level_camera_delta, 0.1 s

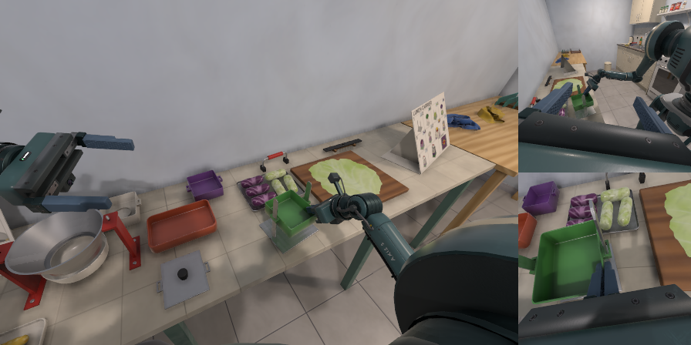R 173 530 478, -40 70 59, 83 0 56, 3. L -233 208 270, 98 15 12, 9 22 -97, 110. Base. Head -25 38. Camera 626, 0 62 79, 100 0 0

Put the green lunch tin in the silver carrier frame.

R500537500500500500497 L500500500
